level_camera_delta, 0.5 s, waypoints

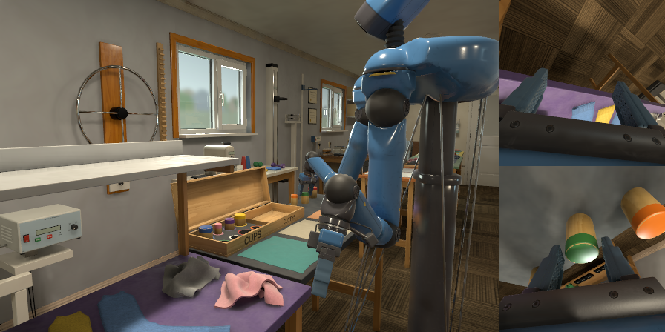R 321 380 1897, -11 94 32, -95 0 -33, 55. L 149 347 684, -28 91 -32, -18 -37 -91, 94. Base. Camera 441, 0 12 99, 100 1 0

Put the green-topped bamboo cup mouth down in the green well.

R500514500500500500492 L500500500 B500500500
